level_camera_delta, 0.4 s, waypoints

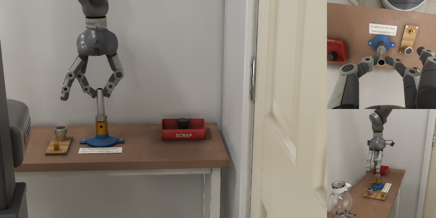R -185 412 1464, 0 100 0, -100 0 -6, 13, tips 0 -19 175, 30 95 175, 0 17 178, -30 99 175. Camera 570, 0 31 95, 100 1 0

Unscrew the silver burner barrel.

R500499500500436500501t500498500i500500500m500501500r500500500
